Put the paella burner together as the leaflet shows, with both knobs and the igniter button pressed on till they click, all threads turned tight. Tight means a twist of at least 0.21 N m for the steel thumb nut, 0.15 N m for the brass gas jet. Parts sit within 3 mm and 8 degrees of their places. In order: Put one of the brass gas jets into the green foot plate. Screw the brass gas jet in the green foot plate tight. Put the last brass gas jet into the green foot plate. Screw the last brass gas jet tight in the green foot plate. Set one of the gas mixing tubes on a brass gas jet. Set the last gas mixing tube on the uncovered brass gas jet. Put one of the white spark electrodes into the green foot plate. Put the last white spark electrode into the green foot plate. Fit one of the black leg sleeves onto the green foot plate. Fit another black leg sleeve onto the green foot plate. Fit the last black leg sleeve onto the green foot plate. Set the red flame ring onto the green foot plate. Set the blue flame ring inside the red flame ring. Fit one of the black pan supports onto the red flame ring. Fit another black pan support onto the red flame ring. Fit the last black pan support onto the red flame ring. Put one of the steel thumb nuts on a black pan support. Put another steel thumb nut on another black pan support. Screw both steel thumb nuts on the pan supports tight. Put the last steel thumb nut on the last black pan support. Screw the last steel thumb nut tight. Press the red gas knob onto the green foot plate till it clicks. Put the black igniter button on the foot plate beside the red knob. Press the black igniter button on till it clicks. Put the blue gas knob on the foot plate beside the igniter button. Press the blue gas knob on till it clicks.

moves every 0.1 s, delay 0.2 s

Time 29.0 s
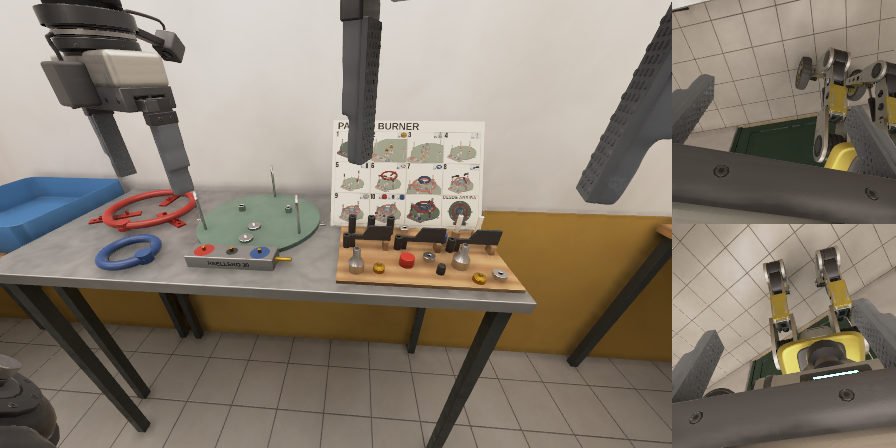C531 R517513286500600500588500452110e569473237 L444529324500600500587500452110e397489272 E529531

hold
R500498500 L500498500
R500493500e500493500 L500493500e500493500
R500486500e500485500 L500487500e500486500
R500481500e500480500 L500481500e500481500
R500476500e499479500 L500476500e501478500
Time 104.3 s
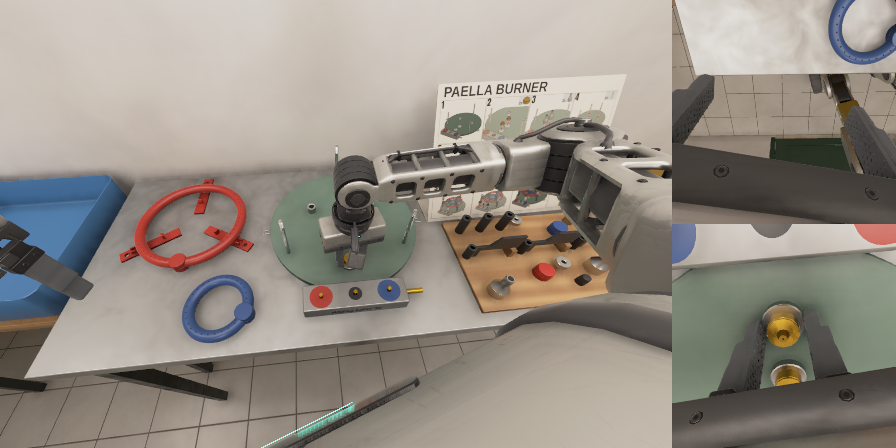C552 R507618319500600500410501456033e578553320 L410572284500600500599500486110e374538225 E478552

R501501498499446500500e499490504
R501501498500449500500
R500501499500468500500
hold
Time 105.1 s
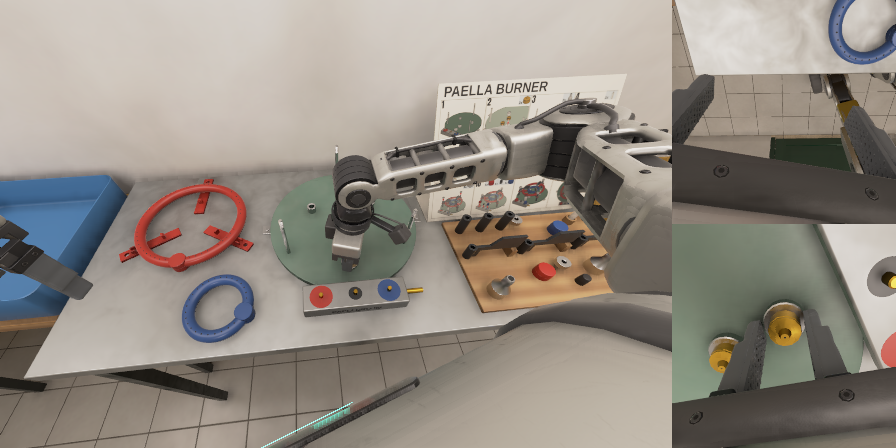C552 R507618319500600500479500402029e577549321 L410572284500600500599500486110e374538225 E478552

hold
hold
R501501500500501500493
R501501500500501500504
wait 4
R501501500500523499500
R501501500500546499500
R501501500500555500500
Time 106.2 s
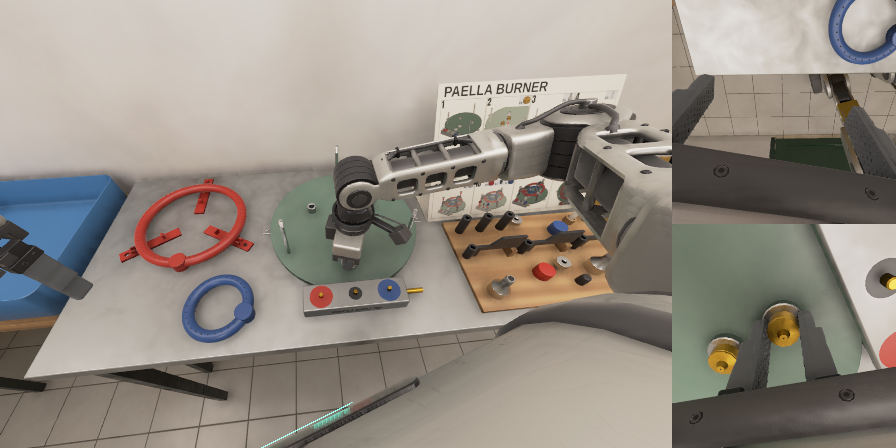C552 R507618319500600500466500406025e578549321 L410572284500600500599500486110e374538225 E478552

R501501500500555500500
R500501500500555500500
R500501500500556500500
R500501500500556500500e500506497
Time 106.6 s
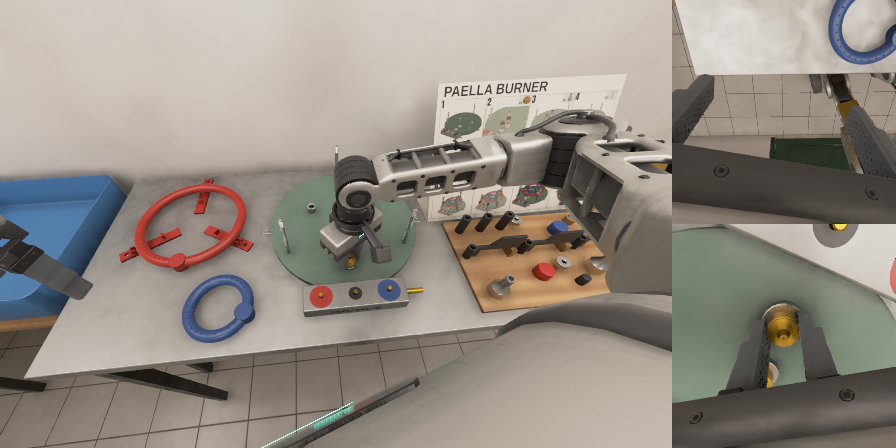C552 R507618319500600500413500451025e578553319 L410572284500600500599500486110e374538225 E478552

R500501500500555500500
R500501499500555500500
R499501500500555500500
R499501500500555500500
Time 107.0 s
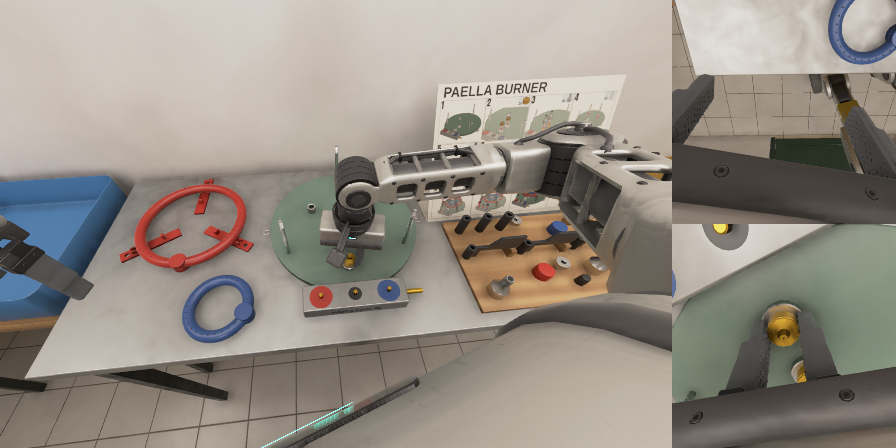C552 R507619319500600500408500540025e579556318 L410573284500600500599500486110e374538225 E478552

R499501500500556500500
R499501500500556500500
R499501500500555500500
R498501500500555500500e499508497
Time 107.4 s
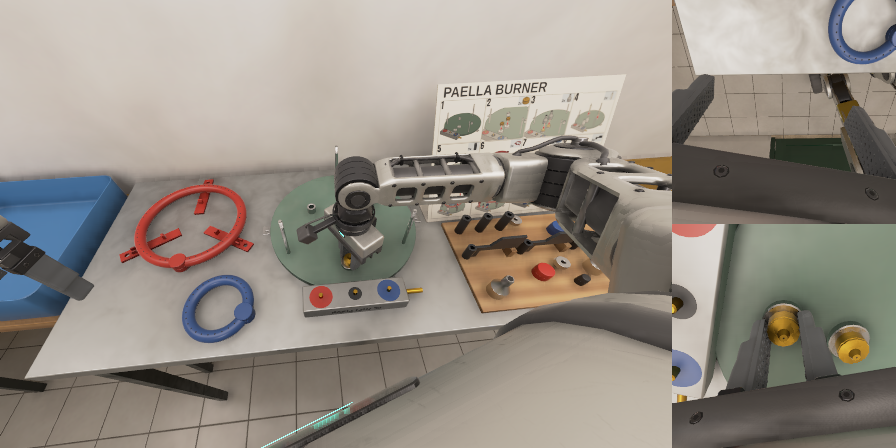C552 R507619319500600500467500594024e579561316 L410573284500600500599500486110e374538225 E478552

R498501501500556500500
R498501501500556500500
R499501501501555500500
R499501501501555500500
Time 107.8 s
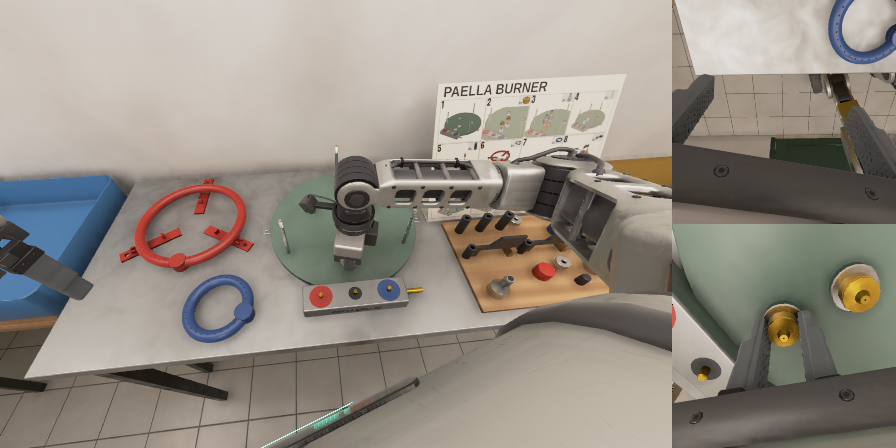C552 R507618318501600500537500593024e579564314 L410572284500600500599500486110e374538225 E478552

R499501501501556500500
R499502501501556500500
R499502501501556500500
R499502501500556501500e499510493
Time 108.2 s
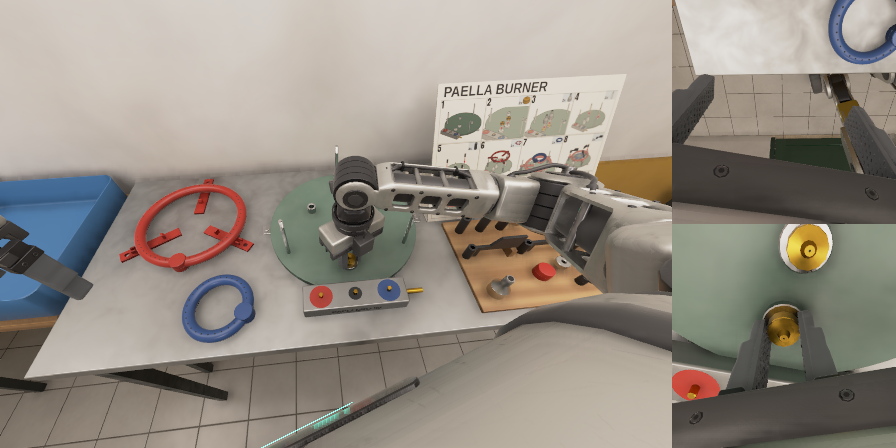C552 R507618318501600500593499536024e578569311 L410572284500600500599500486110e374538225 E478552

R499502501500555500500
R499502501501555500500
R500502501501556500500
R500502501500556500500
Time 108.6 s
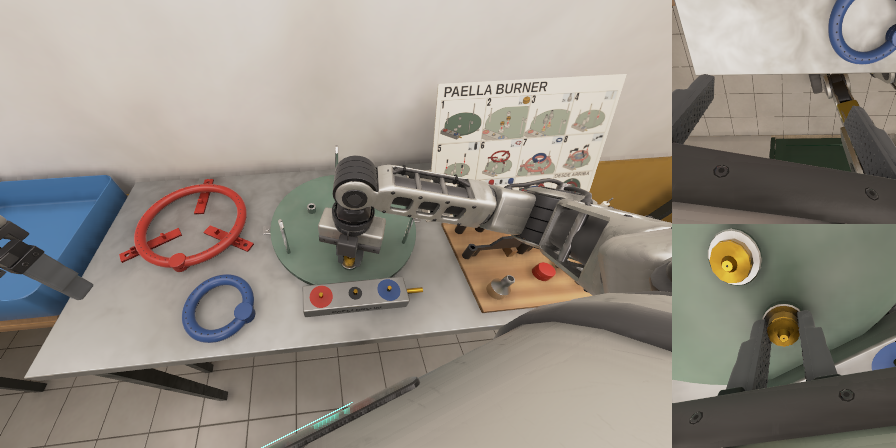C552 R507618318501600500585499447024e577574308 L410572284500600500599500486110e374538225 E478552

R500502501500552500510
R500502501500533500509
hold
hold
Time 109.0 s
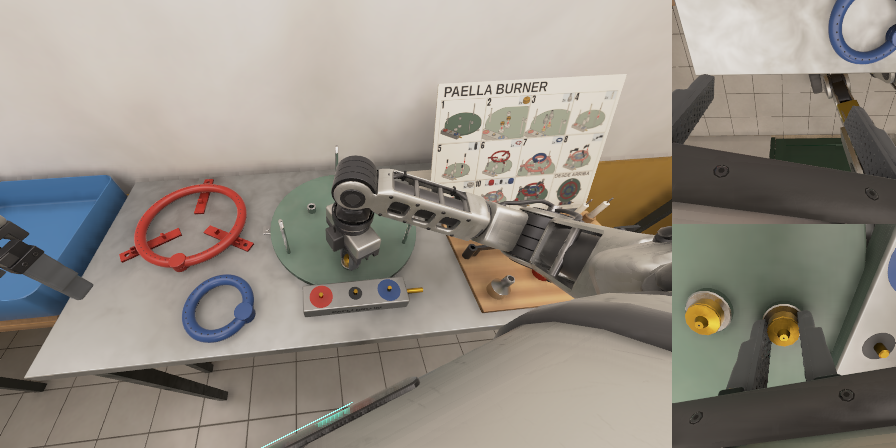C552 R507618318500600499535499406034e575580303 L410572284500600500599500486110e374538225 E478552

R501502502501498500500
R501502502500480500500
R500502501500459500500e505487510
R501502501500450500500
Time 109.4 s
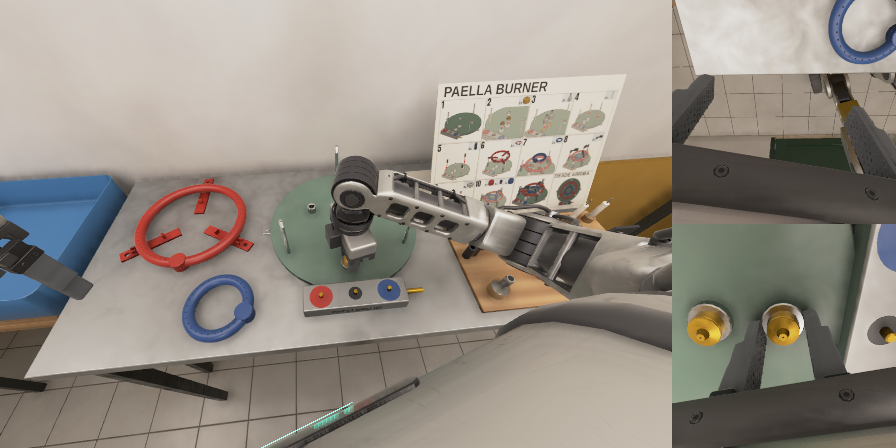C552 R507618318500600500537500407033e576579304 L410572284500600500599500486110e374538225 E478552

R501502502500449500500
R502502503501449500500
R501502503501448500500
R501502503500448500500
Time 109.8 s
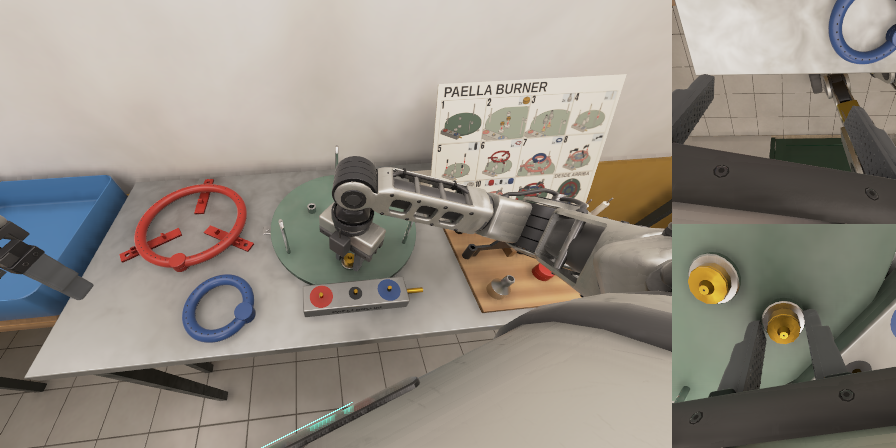C552 R507618318500600499590499456033e578573309 L410572284500600500599500486110e374538225 E478552

R500502503500448500500
R500502503501448501500
R500502503500448501500e503486508
R499502503500448501500
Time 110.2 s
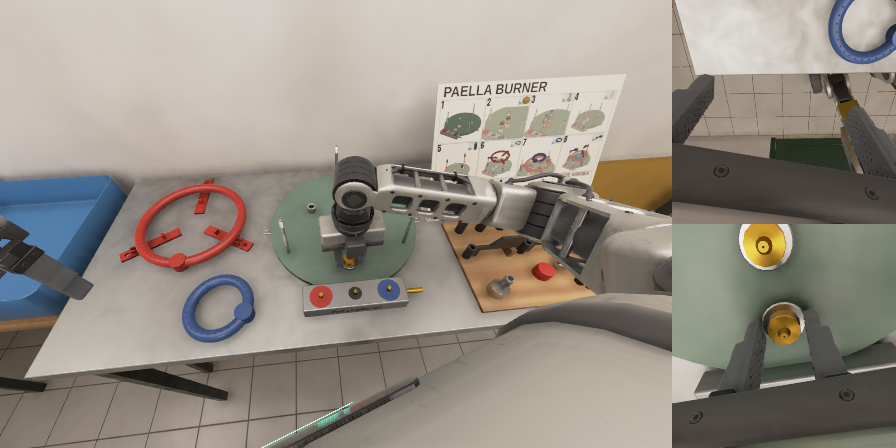C552 R507618318501600500591499542033e578569312 L410572284500600500599500486110e374538225 E478552

R499502502500448500500
R499502501500448500500
R500502501500448500500
R501502500500449500500
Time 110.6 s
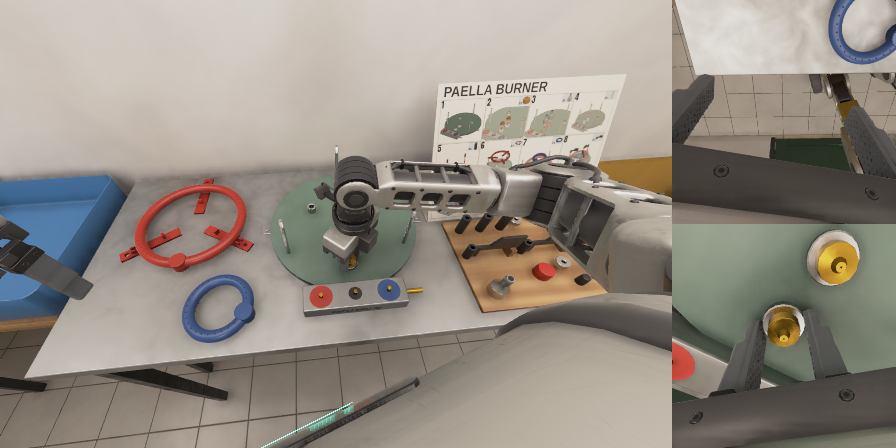C552 R507618319501600500544500590033e578564315 L410572284500600500599500486110e374538225 E478552

R501502500500452500500
R501502501500470500481
R501502500500489500500
R501502501
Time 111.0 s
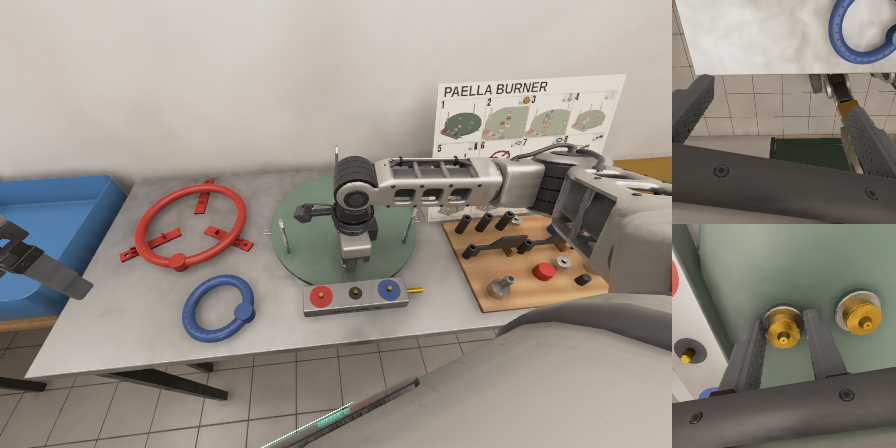C552 R507618318500600500471500596025e579561316 L410572284500600500599500486110e374538225 E478552

hold
R501502501500503499500
R501502501500516499500
R501502501500531500500
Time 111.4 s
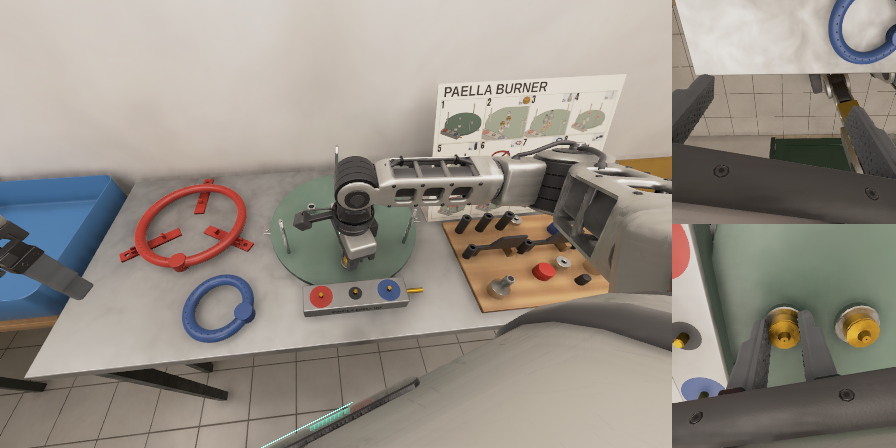C552 R507618318500600500470500595024e579560316 L410572284500600500599500486110e374538225 E478552

R501502501500537500500
R501502501500538499500
R501502501500539499500e500505497
R501502500500536500500
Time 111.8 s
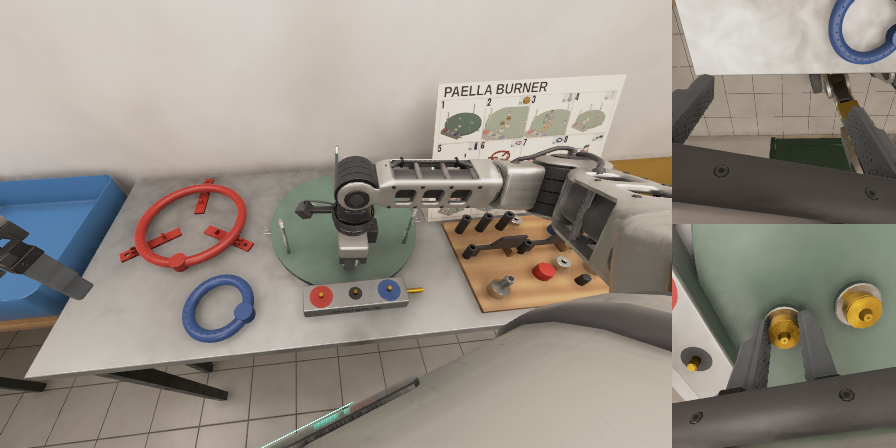C552 R507618319500600500519500598024e579563315 L410572284500600500599500486110e374538225 E478552

R501502500500523500500
hold
hold
hold
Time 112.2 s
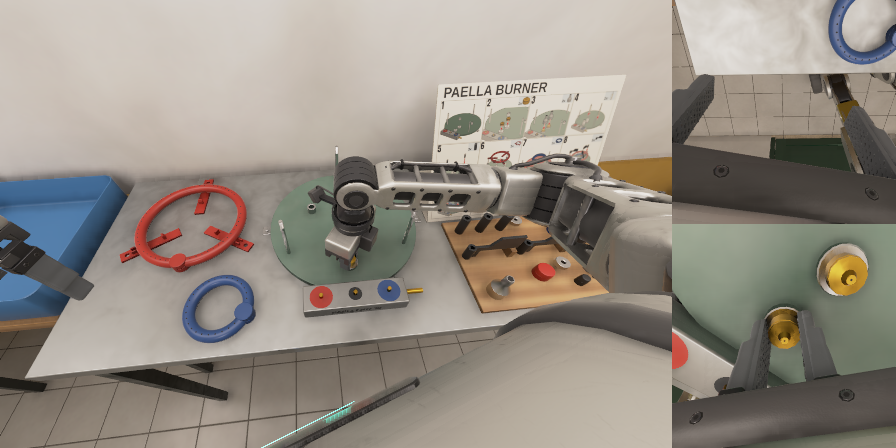C552 R507619319500600500550500586024e579565314 L410573284500600500599500486110e374538225 E478552

R501502500500513500500
R501502500500525500500
R501502500500528500500
R501502500500528500500
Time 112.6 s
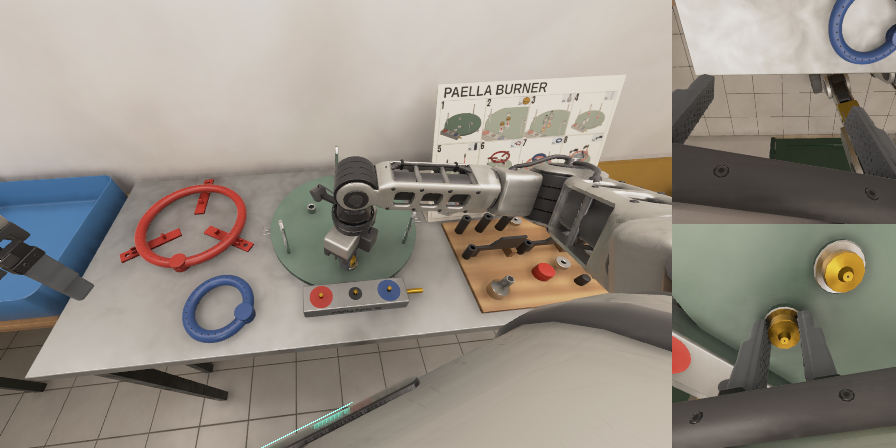C552 R507619319500600500561500580024e579566313 L410573284500600500599500486110e374538225 E478552

R501502500500529500500
R500502499500529500500
R500502499500529500500
R500502499500529500500
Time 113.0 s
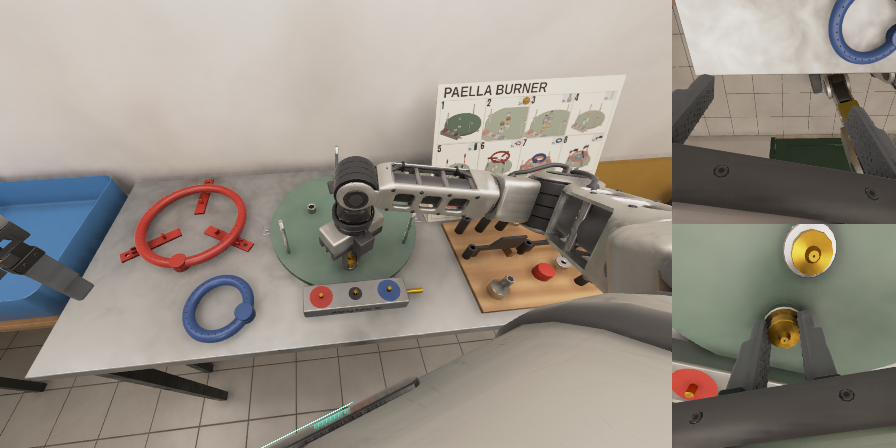C552 R507619319500600500590500544024e579568312 L410573284500600500599500486110e374538225 E478552

R500502499500529500500e499504498
R500502499500528500500
R500502499500528500500
R500502499500529500500
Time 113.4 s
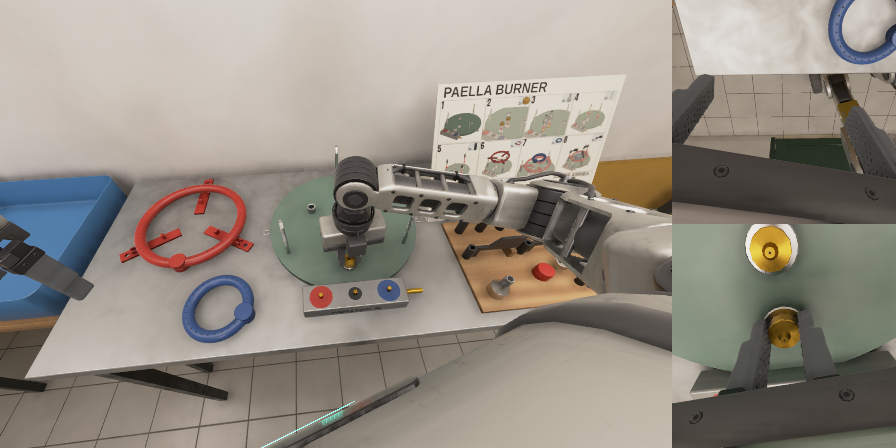C552 R507618319500600500600500509024e578570310 L410572284500600500599500486110e374538225 E478552

R499502499500529500500
R499502499500529500500
R499502499500529500500
R499502499500528500500
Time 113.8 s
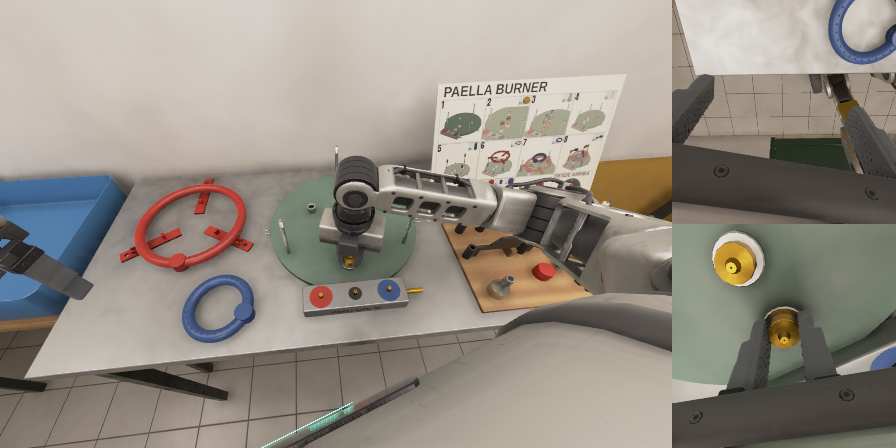C552 R507618319500600500595500469024e578573308 L410572284500600500599500486110e374538225 E478552

R499502500500523500500
R499502501500516500500
R500502501500512500500
R500502501500512500500
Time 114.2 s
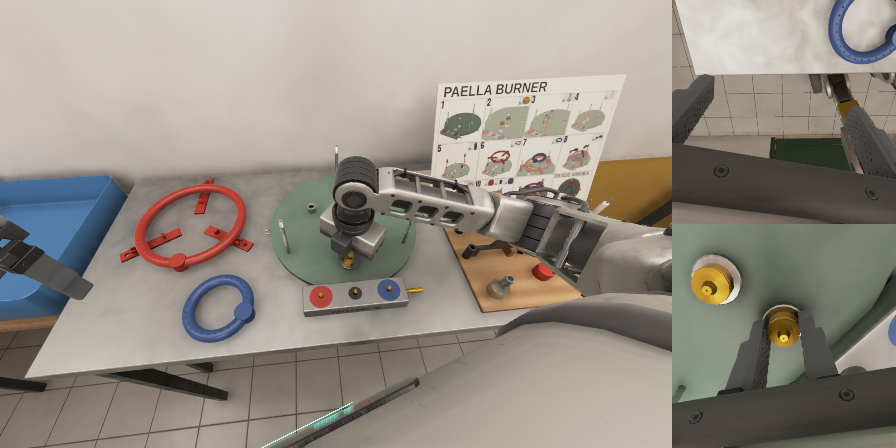C552 R507618318500600500579500439025e577575307 L410572284500600500599500486110e374538225 E478552

R500502501500512500500
R500502501500512500500
R500502501500519500500
R500502501500526500500
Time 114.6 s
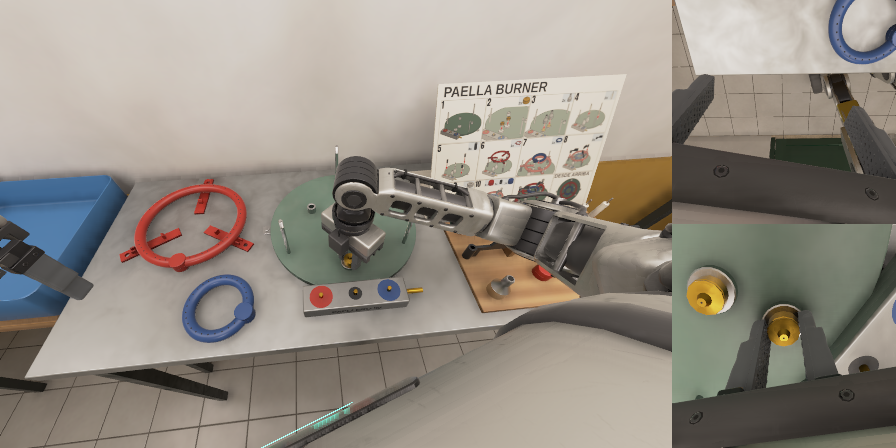C552 R507618318500600500569500428025e577577306 L410572284500600500599500486110e374538225 E478552

R500502501500528500500e497505496
R500502501500527500500
R500502501500518500500
hold
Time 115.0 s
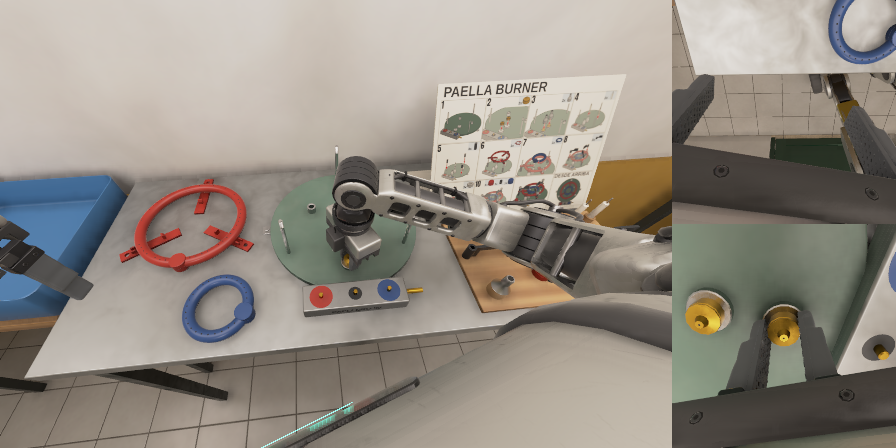C552 R507618318500600500541500409024e576579304 L410572284500600500599500486110e374538225 E478552

R500502501500504500500
hold
hold
R500500500500500500500
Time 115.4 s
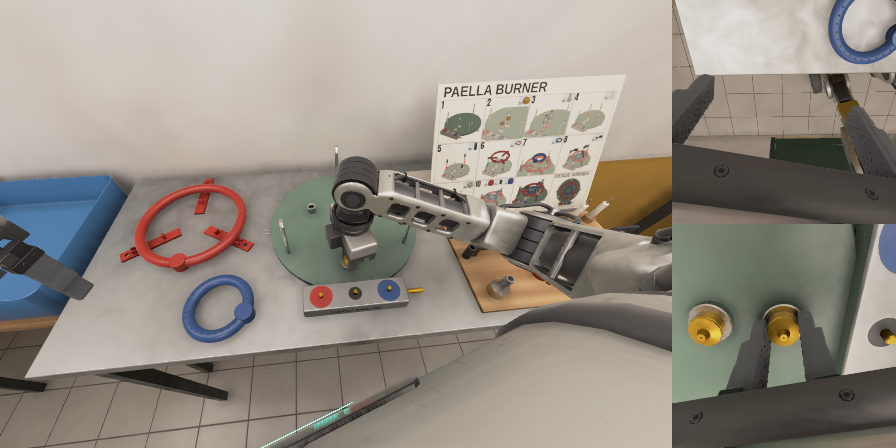C552 R507618318500600500532500405024e576579304 L410572284500600500599500486110e374538225 E478552

hold
hold
hold
R500500500500500500510
R500500500500500500509
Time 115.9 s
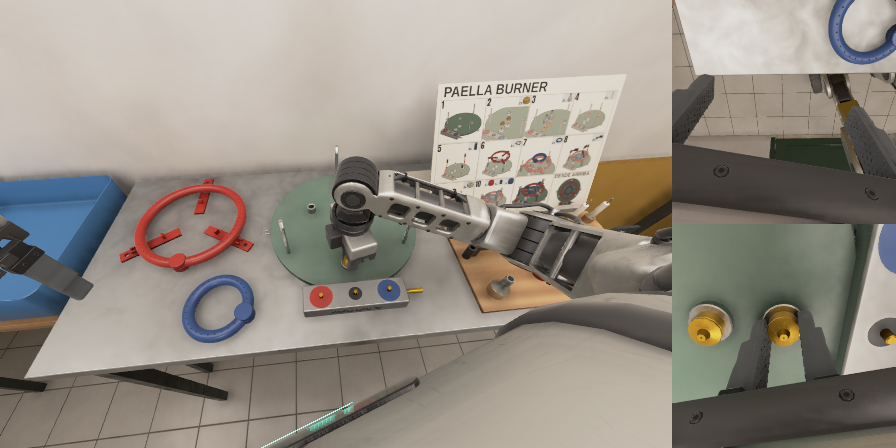C552 R507618318500600500532500405027e576579304 L410572284500600500599500486110e374538225 E478552

hold
R500501501500485500500
R500502501500464500500
R500502501500452500500
